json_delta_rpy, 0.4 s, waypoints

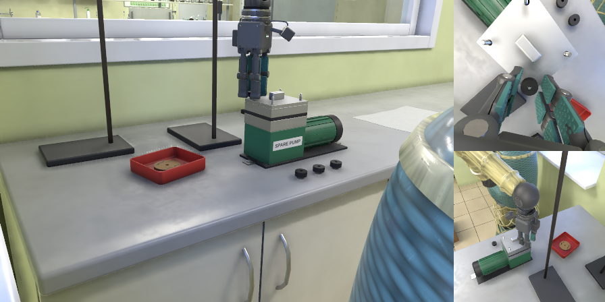R 734 -261 167, 0 0 -100, -51 86 0, 32. Camera 33 302 320, 77 -54 -32, -57 -82 2

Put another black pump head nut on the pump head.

{"arm": {"position": {"x": -12.8, "y": -4.6, "z": 33.7}, "rotation": {"roll": -0.2, "pitch": -0.4, "yaw": 17.9}}}
